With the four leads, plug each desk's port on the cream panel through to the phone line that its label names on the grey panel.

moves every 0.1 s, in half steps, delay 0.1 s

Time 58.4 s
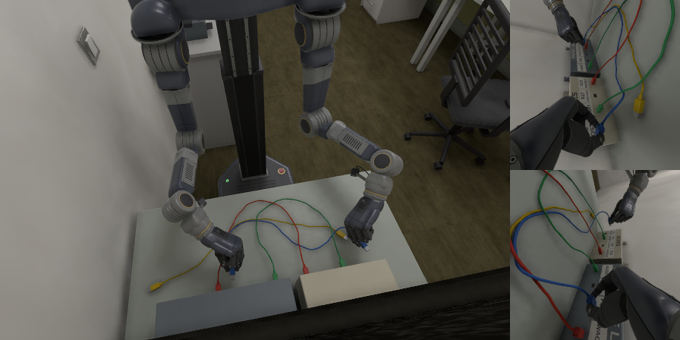C557 R477681286506576435600495503003t515534624i516560625m507545564r490542557l478542552e436662388 L571680303523575438591506541003t517466624i517441625m507455563r489457556l478458551e549661406

R504516488498490498500 L498518489500532500500
R500518488500490498500 L501522484500528502500
R500516488500492500500 L503522482500522502500
R502514490500494500500 L505520485500518500500
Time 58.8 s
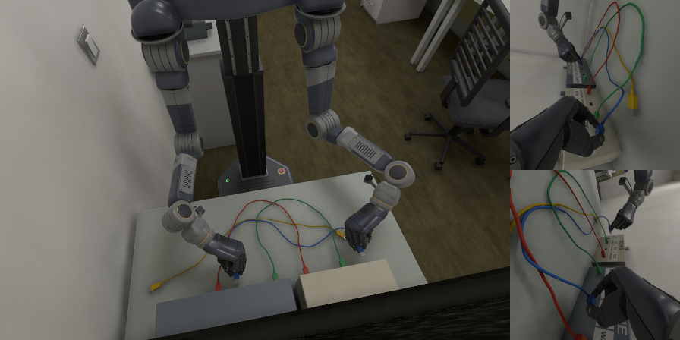C557 R478684283512576436599494512003t515534624i516560625m507545564r490542557l478542552e436660384 L570684300508575434598506519003t517466624i517441625m507455563r489457556l478458551e554658399

R501510494500496500500 L502514490500514500500
R500506498 L501508496500508500500
R500502500500498500500 L500504500
R500498502
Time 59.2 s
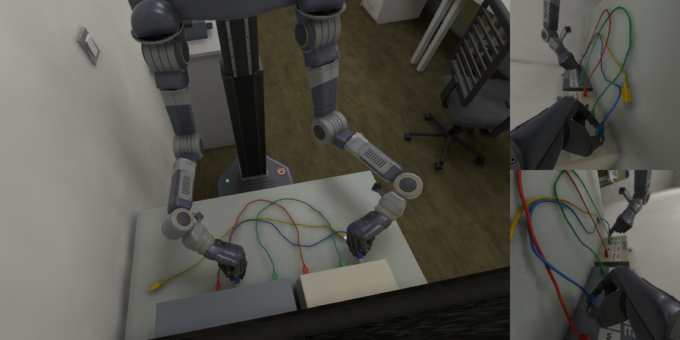C557 R479687281514576436599495515003t515534624i516560625m507545564r490542557l478542552e436659382 L571687297501575434599507508003t517466624i517441625m507455563r489457556l478458551e557655394

hold
hold
R498498498 L500496498498500498500
R499498496 L501496494
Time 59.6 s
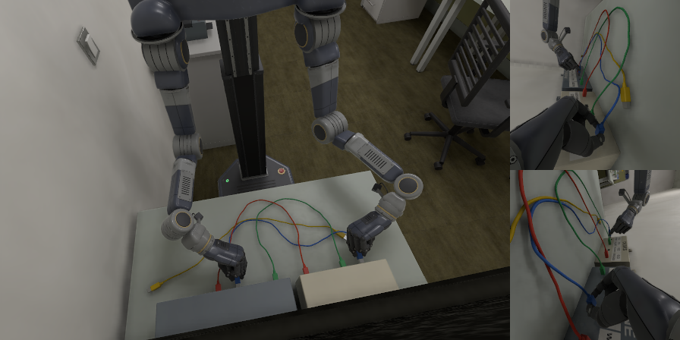C557 R479687281514576436599495516003t515534624i516560625m507545564r490542557l478542552e436659381 L571688297501575434599506508003t517466624i517441625m507455563r489457556l478458551e557655393

R499498494 L499496492
R499500494 L499496492
R501498494 L501498492
R501498494 L501500494
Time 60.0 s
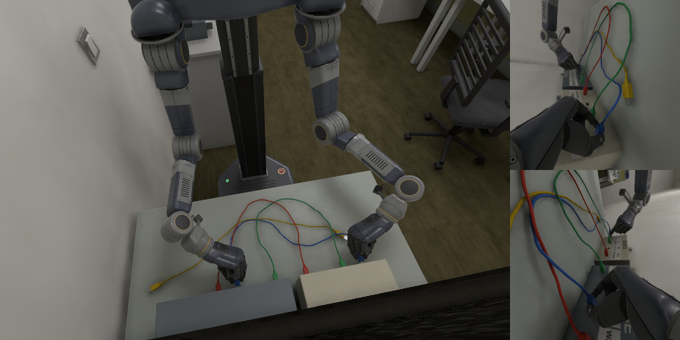C557 R479687279514576436599495516003t515534624i516560625m507545564r490542557l478542552e436659380 L571687295501574433600506508003t517466624i517441625m507455563r489457556l478458551e558654392

R501498494 L501498494
R501498494 L501496494
Rt499508498i501492497r500501499 L501498494
Rt499509498i502490497m500500499 L501500496
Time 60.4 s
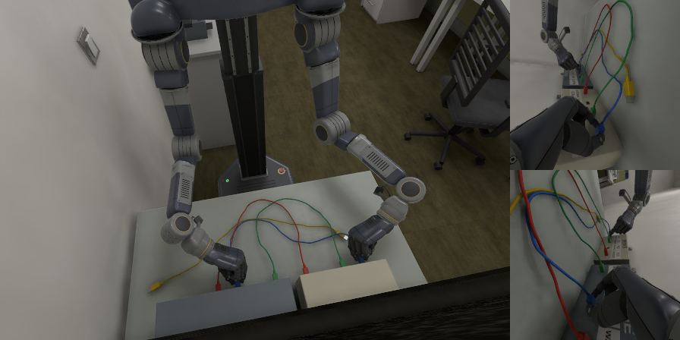C557 R479687279514576436599495516003t516534624i516560625m507545564r490542557l478542552e436658378 L571687294501575433600506508002t517465624i517441625m507455563r489457556l478458551e559653391

Rt499511497i502489497 L501500496498498500500
Rt499513496i502487496 Lt501483494i501516494
Rt499515495i502485495
R499500496i502485494l500500499
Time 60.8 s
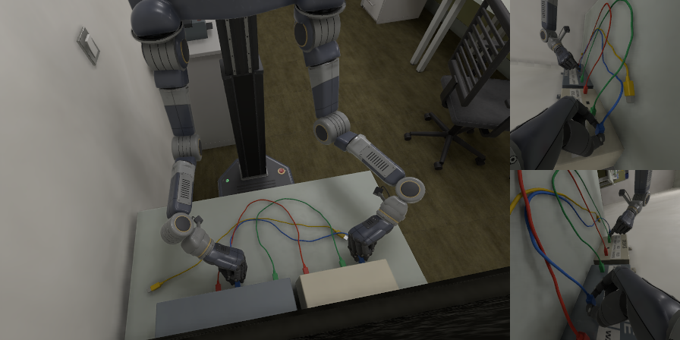C557 R479687278514576436599495516003t516534624i516559625m507545563r490542556l478542551e436658378 L571687293501574433599506508002t517465624i516441625m507455563r489457556l478458551e558653391

R499500492 L503498492
R498498488t500516495 L504498488500498498500
R498498486 L506498487
R497498483 L507498485498498498500
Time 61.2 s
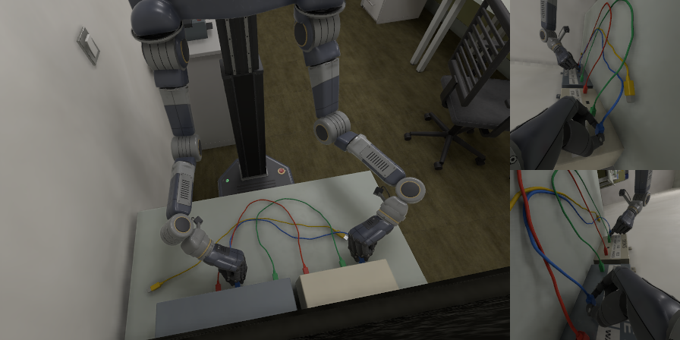C557 R479687278515576436599495516002t515534624i516559625m507545563r490542556l478542551e436658377 L571687293502575434600505509002t517465624i516441625m507455563r489457556l478458551e559653390

hold
Lt501484495
hold
hold
R499500484t501524490i504477490l501500501 L507498485t502476490i505524489
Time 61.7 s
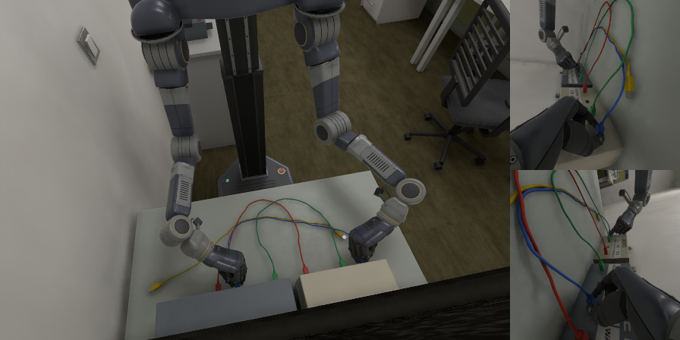C557 R479687277515576437599494516002t515535624i516559625m507545563r490542556l478542551e436657376 L571687292503575434600504509002t517465624i516441625m507455563r489457556l478458551e559653390

R497498479t502530486i506471486 L510498479t502469486i506530485
R496498475t502531485i505471485 L512496476i506531484
R499500471t501530486i504470485 L513496472t502469485
R497500467t503530486 L514498468
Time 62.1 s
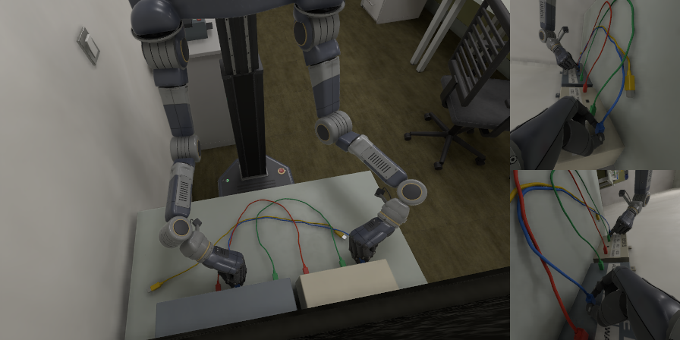C557 R479687276515576437598494517001t516536623i517559625m507545563r490543556l479542551e436656375 L572687292502575434600505508001t517464624i516441625m507455563r489457556l478458551e560651388

R496498463 L516498466
L514498468
hold
R495500471
